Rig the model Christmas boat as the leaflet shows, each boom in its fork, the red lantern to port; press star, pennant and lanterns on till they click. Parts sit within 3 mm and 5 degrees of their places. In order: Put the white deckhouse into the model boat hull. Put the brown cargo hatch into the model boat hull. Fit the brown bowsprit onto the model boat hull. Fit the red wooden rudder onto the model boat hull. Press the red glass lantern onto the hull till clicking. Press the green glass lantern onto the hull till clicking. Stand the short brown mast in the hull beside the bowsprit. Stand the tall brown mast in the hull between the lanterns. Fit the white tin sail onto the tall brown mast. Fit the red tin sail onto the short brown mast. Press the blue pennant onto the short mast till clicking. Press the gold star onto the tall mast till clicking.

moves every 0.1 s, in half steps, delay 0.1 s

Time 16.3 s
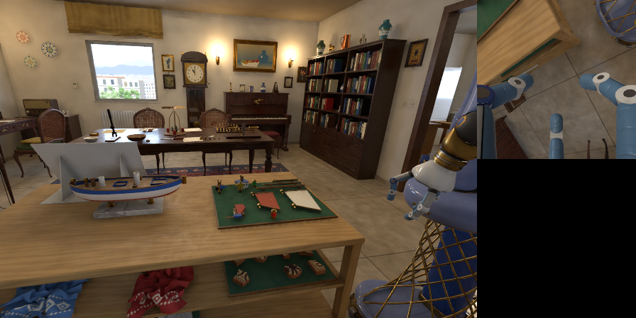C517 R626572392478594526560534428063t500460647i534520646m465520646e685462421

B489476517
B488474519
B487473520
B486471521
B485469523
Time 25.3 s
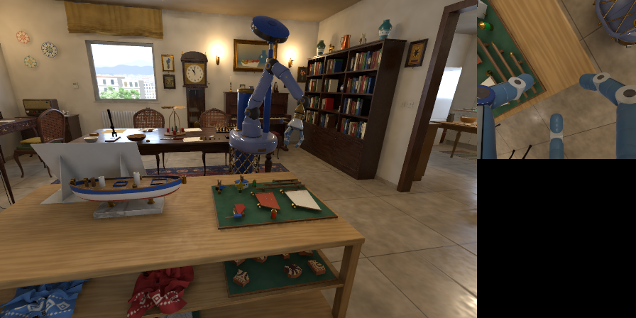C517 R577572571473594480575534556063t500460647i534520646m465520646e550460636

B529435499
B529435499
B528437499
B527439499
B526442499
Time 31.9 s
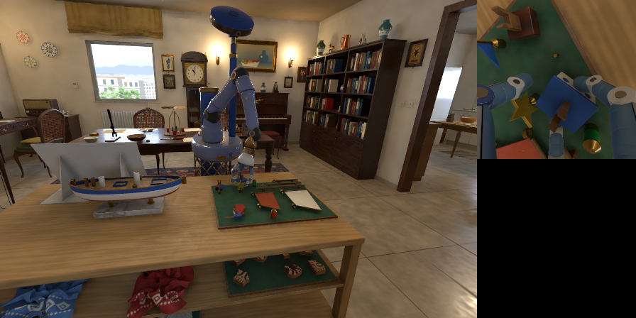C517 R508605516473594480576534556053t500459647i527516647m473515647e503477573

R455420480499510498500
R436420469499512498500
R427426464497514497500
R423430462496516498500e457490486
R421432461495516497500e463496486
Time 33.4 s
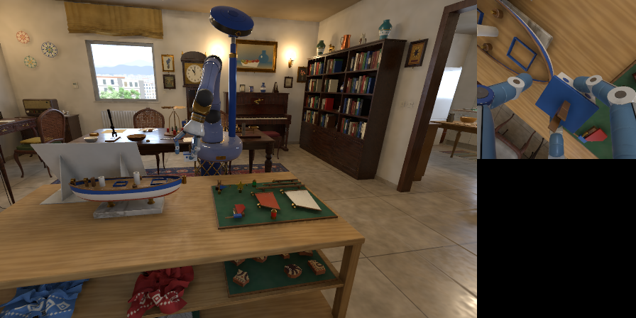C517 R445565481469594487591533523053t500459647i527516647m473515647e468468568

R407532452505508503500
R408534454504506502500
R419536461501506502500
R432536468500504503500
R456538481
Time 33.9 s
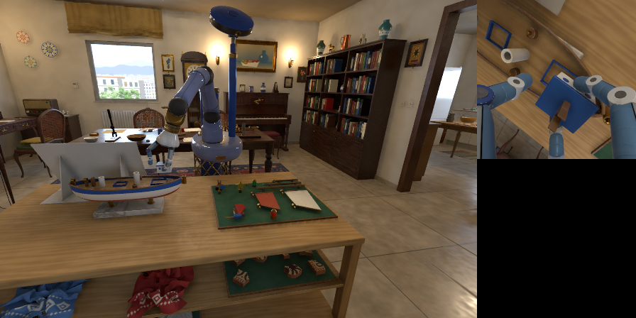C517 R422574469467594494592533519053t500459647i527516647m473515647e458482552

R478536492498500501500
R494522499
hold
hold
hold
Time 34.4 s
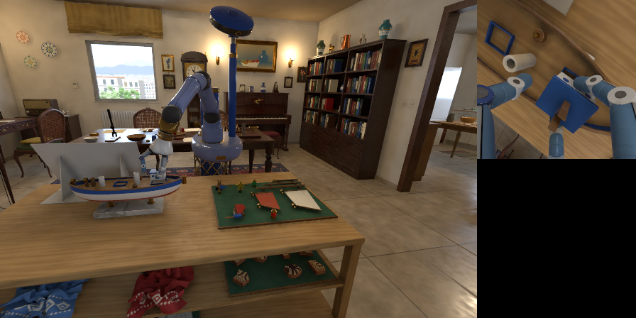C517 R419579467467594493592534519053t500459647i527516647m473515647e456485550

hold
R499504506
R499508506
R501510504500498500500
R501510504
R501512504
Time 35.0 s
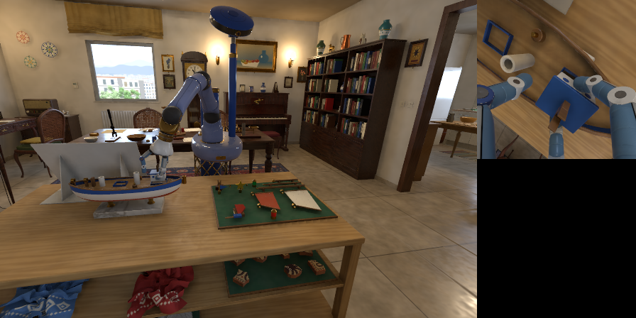C517 R419580467467594493592534519053t500459647i527516647m473515647e456486549

R501512504
R501512504
R499512506
R499512506
R498510504
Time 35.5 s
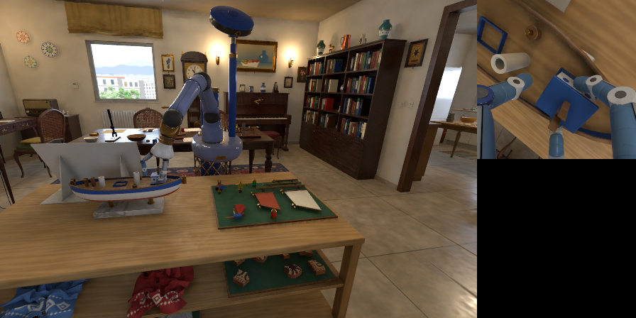C517 R420583467467594493592534519053t500459647i527516647m473515647e457487548

hold
R499500506
hold
hold
hold
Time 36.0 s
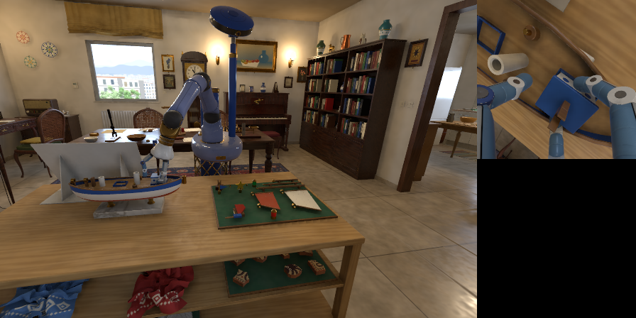C517 R420584468467594493592534519053t500459647i527516647m473515647e456487548

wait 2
Ri507504500m493504500
R498502504
Ri507504500m493504500
R500500503i507504500m493504500
Ri504502500m496502500
Ri501501500m498501500
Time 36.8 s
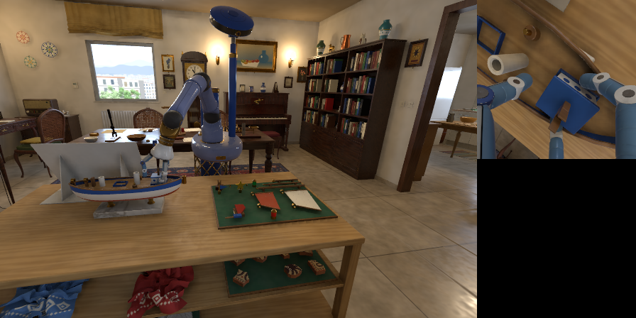C517 R420584467467594493592534519067t500459647i536521647m464521647e456487548

Rm500500499
Ri499499499
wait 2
R505482506
R511464507
R516452507
R516452507
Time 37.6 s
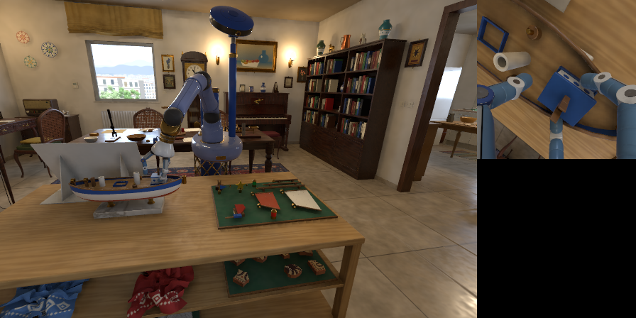C517 R421579468467594493592534519066t500459647i535520646m464520646e457484551

R511470507
hold
hold
R498500504
R499498506499502498500t500503500i498499500m502499500
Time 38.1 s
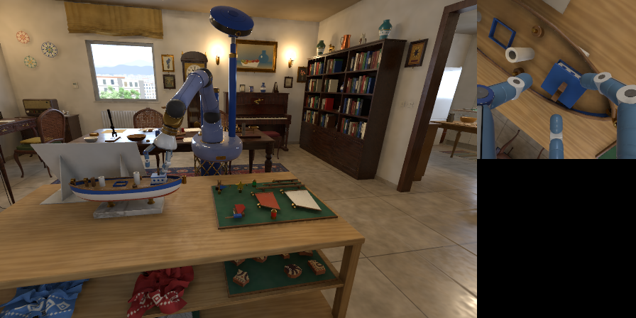C517 R423574468467594493592534519066t500459647i535520646m464520646e458482552

R505488509492516494500i497498500m504498500
R511476514484532487500t500509498i489494498m511494498
R516466520476548481500t500502500i499499500m502499500
R520464525473560476500t500499500
R526472525476566473500t500497501
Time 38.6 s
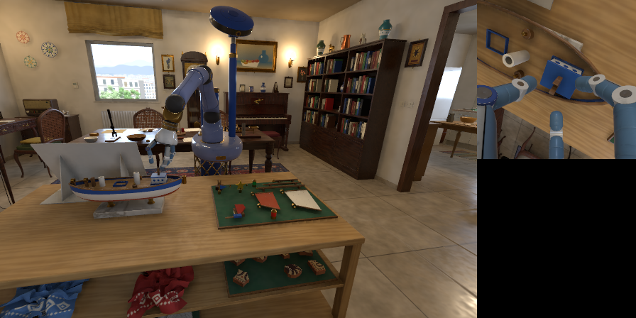C517 R426568471475596488597524489053t500465646i530517646m470517646e458475559

R531484529479568471500
R535496531483570470500
R536504535487572469500
R540516537493572469500
R542524538497572468500
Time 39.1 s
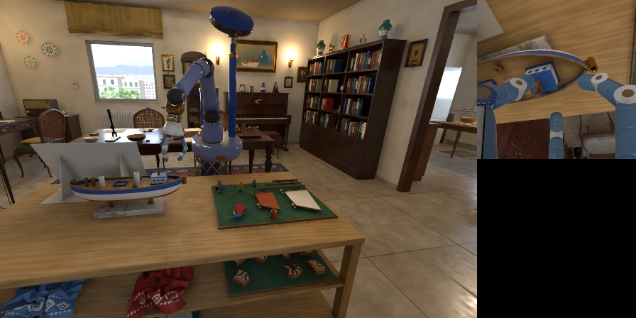C517 R435565477490598483575496434059t500462647i533518646m468519646e459469565

R543528537500574469500
R544530539503574469500
R544530539506572472500
R542528538508574472500
R544528539510574474500e523522471
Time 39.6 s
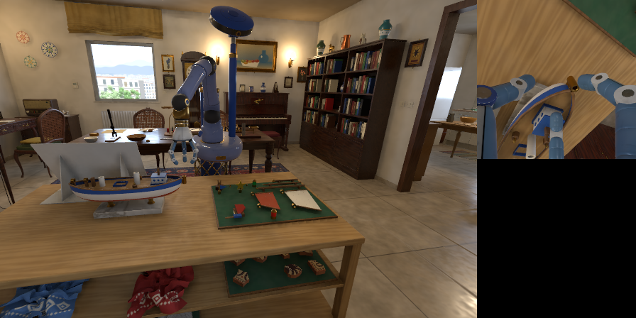C517 R449574487508599485506484401059t500462647i533518646m468519646e462467569

R544530539511574473500
R546530537514574476500
R544530539517574476500
R544530539519574476500
R543530540521576478500
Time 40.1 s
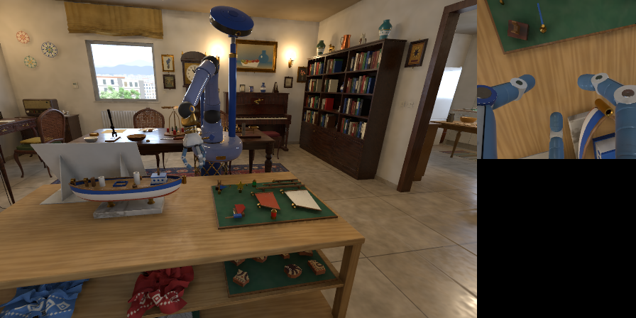C517 R461582497521597487438503422059t500462647i533518646m467519646e467467570

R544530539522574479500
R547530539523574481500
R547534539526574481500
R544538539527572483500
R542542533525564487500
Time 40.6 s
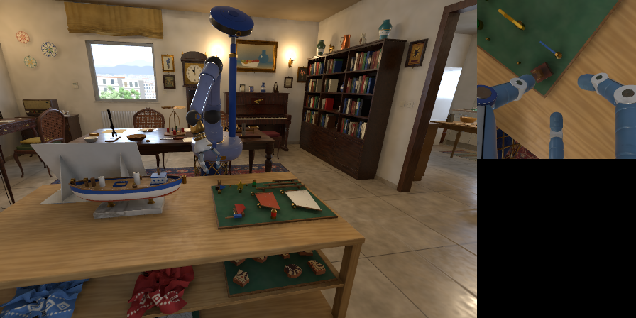C517 R474590507531595491406529484059t500462647i533518646m467519646e471468568

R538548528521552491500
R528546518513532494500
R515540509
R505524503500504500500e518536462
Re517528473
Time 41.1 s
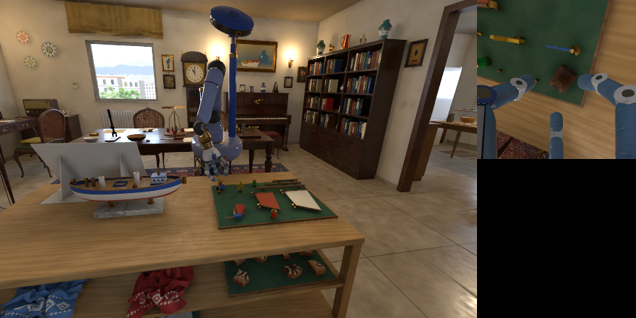C517 R482601512534594494408534519059t500462647i533518646m467519646e475473563

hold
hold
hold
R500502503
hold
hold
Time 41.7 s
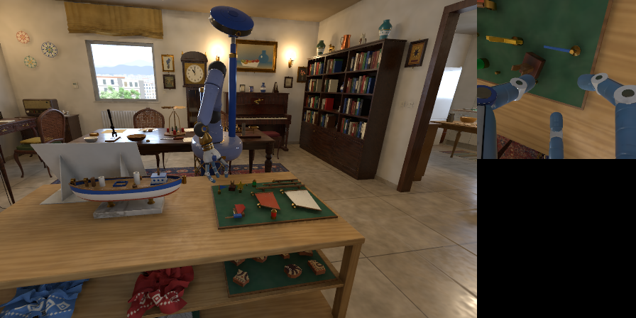C517 R482602512533594493408534519059t500462647i533518646m467519646e475473563

R508494506494494508500t500503500i498499500m502499500
R517488512484488518500
R530486517474482529500t500508498i490495498m510495498
R538488518469478535500t500502500i497499500m503499500
R542490520466474538500t500506499i493497499m507496499
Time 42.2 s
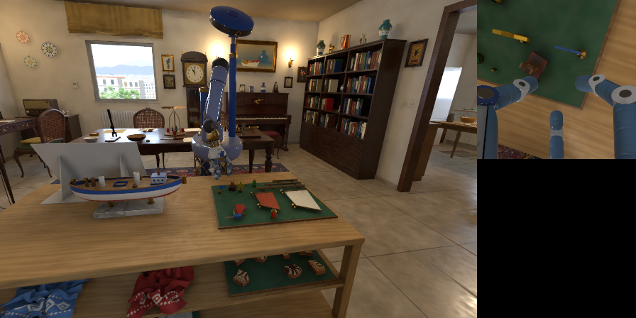C517 R487599514517597480402518503046t500468646i527516645m474516646e481467573

R542494523465470539500t500499501i502501501m498501501
R539500522465470539500
R538502518464468538500
R534510513466470531500
R528518508471474524500t500499500
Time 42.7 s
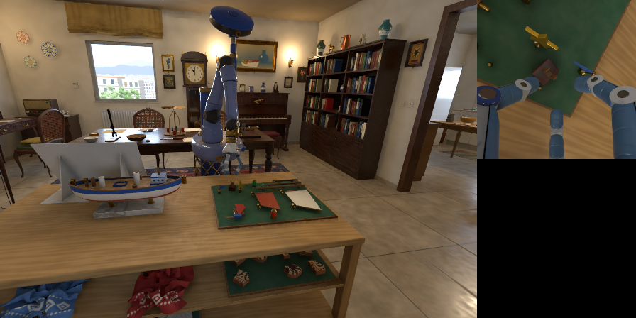C517 R498598517495587451405481476049t500468647i528516646m472516646e487466578

R516528497481484515500
R506532492491494505500
R499522496
hold
R498502504
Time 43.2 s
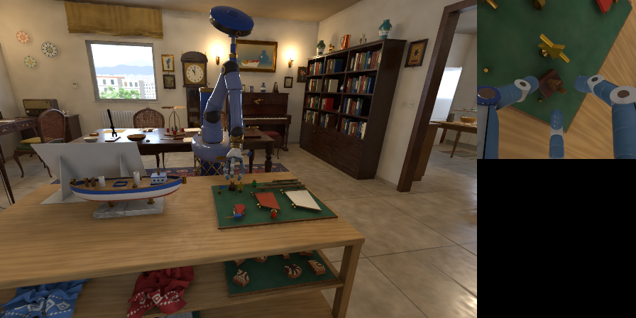C517 R500603515493582443408472471050t500467647i529516646m472516646e492471572

hold
hold
hold
R498514494500500503500
R497528484
R496534480
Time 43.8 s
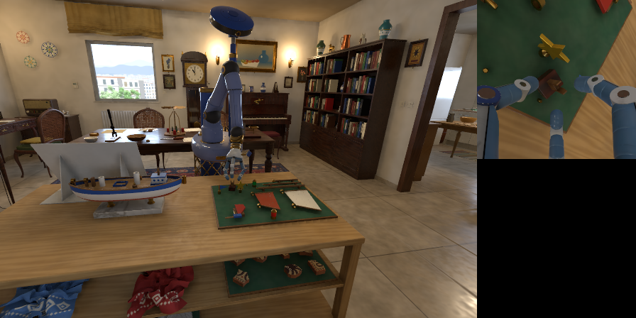C517 R500605514493582443409471471050t500467647i529516646m472516646e493474570

R495534481498500501500
R494528487
R495520491
R497510497
hold
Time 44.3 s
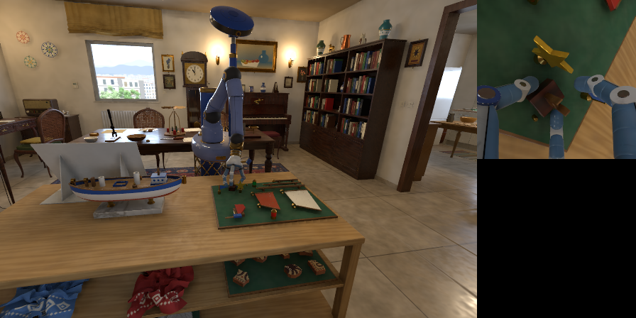C517 R499611509492581442409471471050t500467647i529516646m472516646e494480563

hold
Rt500509500m506497500
Rm505497501
Rt500509500m505497501
Rt500506500m506496500
Rt500507499m507496499
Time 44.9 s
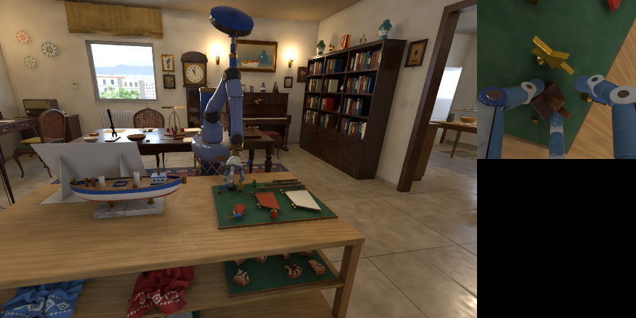C517 R499612509492581442409471471041t500475647i529516646m476514648e494480563

Rt500509499m507494499
Rt500511497
Rt500511497m506493498
Rt500511495
Rt500509495
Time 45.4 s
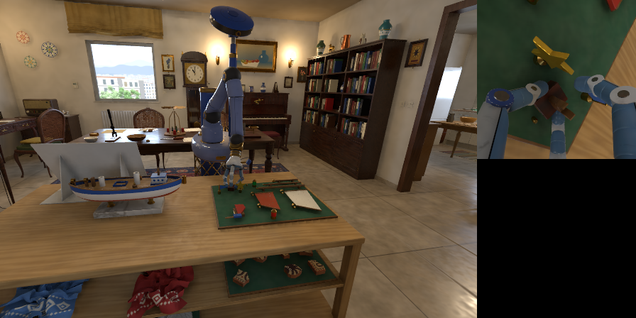C517 R499611509492581442409471471038t500480647i529516646m477517649e494480564

hold
hold
hold
hold
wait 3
R500476503502502499500
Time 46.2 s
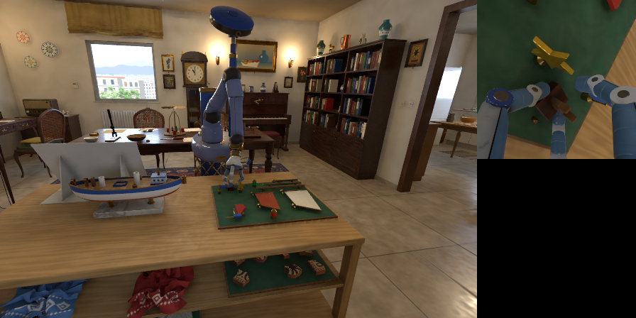C517 R499611509492581442409471471037t500482646i529516646m476518649e494480564

R494448502502504496500
R471430496501512489500
R441428488502522483500
R418436482502530477500
R407444478501536476500
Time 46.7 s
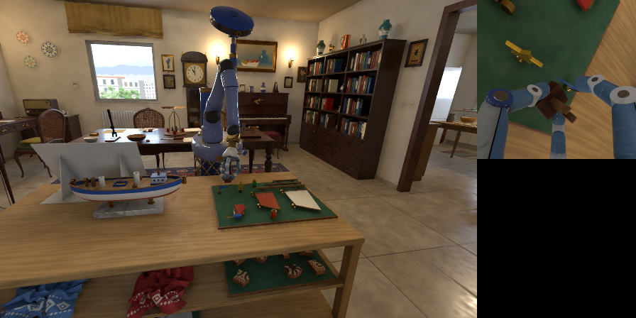C517 R491596507493583444404480482037t500482645i529516646m476518649e480466575

R401448477501538476500
R401450477499536477500
R400452479498534478500
R400452479499534480500
R400452479499534483500
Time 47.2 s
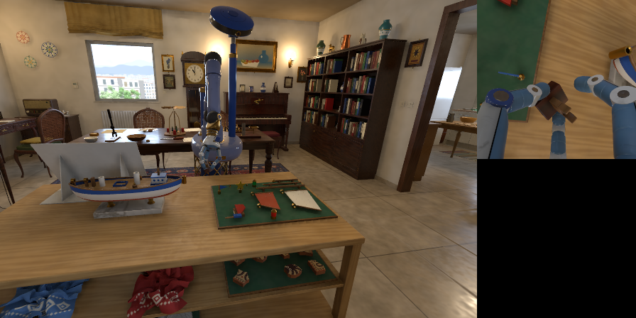C517 R465581500494584447401502515037t500482645i529516646m476518649e465459584

R404452478496530485500
R404450478495528488500
R403450476497528490500
R406450476498526494500
R403450476499526496500
